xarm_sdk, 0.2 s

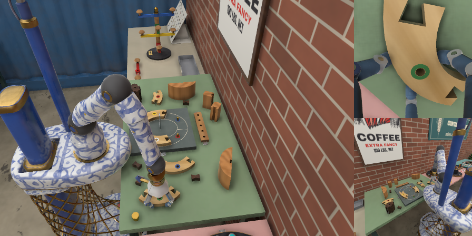R 347 -218 19, 0 0 -100, 86 51 0, 62, tips 0 -38 145, 38 23 146, -33 15 145. Base. Camera 366 -856 1068, 8 74 -67, 99 -12 -2
arm.set_servo_cartesian([346.6, -217.8, 18.6, -180.0, -0.2, 120.8])
arm.set_gripper_position(374)
arm.move_thumb(0.0, -37.6, 145.4)
arm.move_index(37.6, 22.7, 146.5)
arm.move_middle(-32.9, 15.0, 145.4)
base.move(0.0, 0.0, 0.0)

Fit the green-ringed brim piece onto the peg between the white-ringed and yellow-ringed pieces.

arm.set_servo_cartesian([346.4, -217.4, 31.3, -180.0, -0.2, 119.3])
arm.set_gripper_position(284)
arm.move_thumb(0.0, -24.4, 141.7)
arm.move_index(14.5, 7.1, 138.7)
arm.move_middle(-15.9, 12.4, 141.1)
base.move(0.1, 0.1, 0.0)
